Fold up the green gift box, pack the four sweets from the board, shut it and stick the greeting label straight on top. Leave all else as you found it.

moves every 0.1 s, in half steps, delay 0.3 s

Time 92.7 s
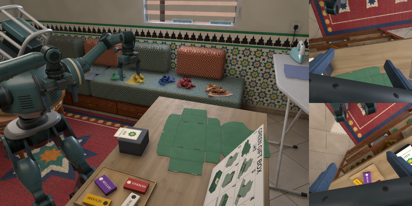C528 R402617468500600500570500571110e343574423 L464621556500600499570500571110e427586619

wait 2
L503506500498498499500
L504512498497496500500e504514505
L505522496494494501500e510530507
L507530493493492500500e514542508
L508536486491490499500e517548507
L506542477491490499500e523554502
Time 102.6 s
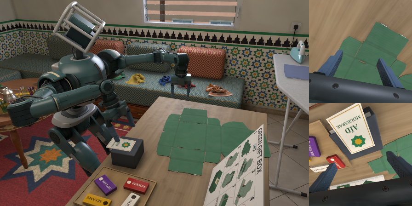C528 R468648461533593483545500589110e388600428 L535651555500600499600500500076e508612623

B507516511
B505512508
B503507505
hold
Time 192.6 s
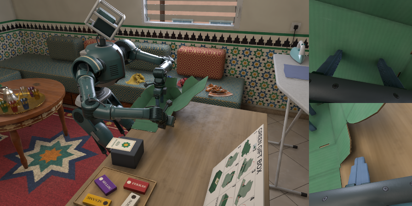C528 R517676521534567566589499455000e424633491 L505681582500600499531501595079e521635656

Re504542518
Re506544522
R500504500e508544523
Re510542524
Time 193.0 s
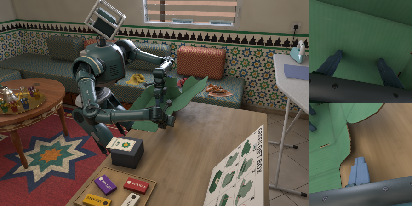C528 R517676521534567566589499455000e424642494 L505681582500600499531501595079e521635656

Re513542527
Re517542532
Re516536529
hold
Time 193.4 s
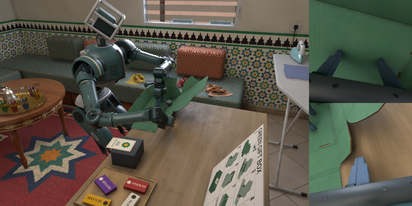C528 R517676521534567566589499455000e426651498 L505681582500600499531501595079e521635656

hold
hold
R509504521507500497500
R516506543512498497500
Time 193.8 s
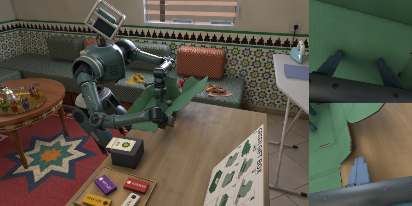C528 R517677521534567566589499455000e428658504 L505681582500600499531501595079e521636656

R514506549512498497500
R505500538511500495500
R486490527508500496500
R467480525507498497500
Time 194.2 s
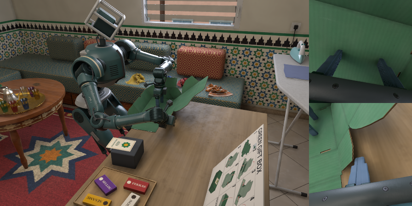C528 R519677527534563570590500456000e429660505 L505681582500600499531501595079e521636656

R458476531508498496500e458520500
R456474537511500495500
R464474546510500497500
R477474555
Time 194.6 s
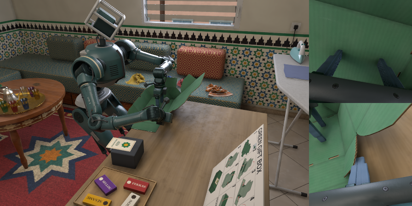C528 R515673532536558573590499456000e425662505 L505681582500600499531501595079e521636656

R496480564
R508490560
R517500552
R520504541
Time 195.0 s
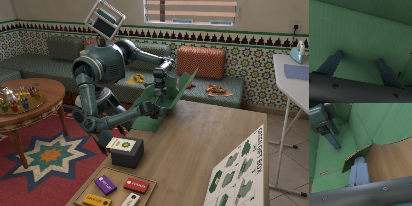C528 R508667542538553576589499455000e418666506 L505681582500600499531501595079e521636656

R514506525
R505502506
R491496481
R479492460
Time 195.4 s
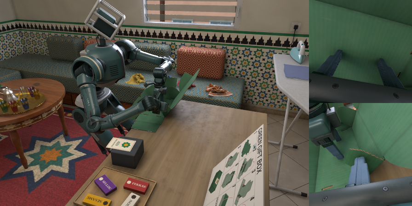C528 R511667551538553576590500456000e421667508 L505681582500600499531501595079e521636656

R477494446
R480498446503500500500
R476504455504500498500e469500495
R465510467507502497500e457508498
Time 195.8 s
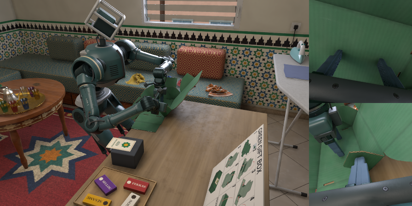C528 R509666547538553576590500456000e420667507 L505681582500600499531501595079e521636656

R441512475512502494500e430514501
R422514478517502493500
R414516480519502491500
R411518483519504491500
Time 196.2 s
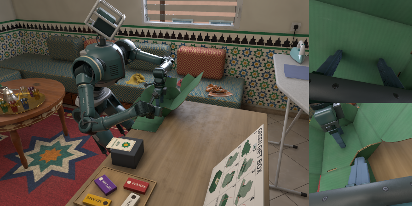C528 R502667539539549578589500455000e413666505 L505681582500600499531501595079e521635656

R414520497513502492500
R416522511508500496500
R414524524e412502537
R411528532
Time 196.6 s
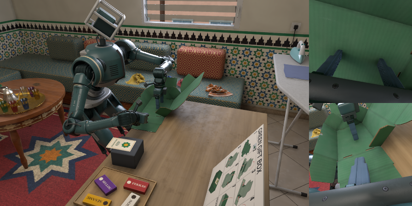C528 R483670535544536582588500453000e392669507 L505681582500600499531501595079e521635656

R419528533
R435524529
R457516528
R479510532
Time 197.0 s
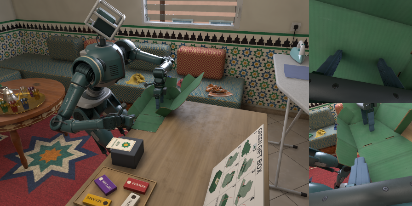C528 R465674541545534583588499452000e372669515 L505681582500600499531501595079e521635656

R499506536
R513502537
R532488521
R550474499
